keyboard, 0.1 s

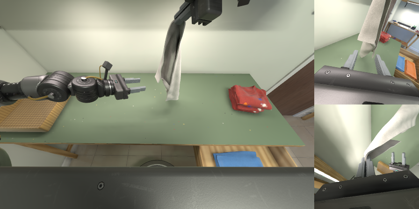R 67 107 400, -42 66 62, 12 72 -68, 3. L -78 338 354, 83 32 46, 48 -1 -87, 51. Base. Head 0 54. Camera 1382, 0 81 58, 100 0 0

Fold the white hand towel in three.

R> a1 w2 e2 x3 L> a1 r2 w2 q1
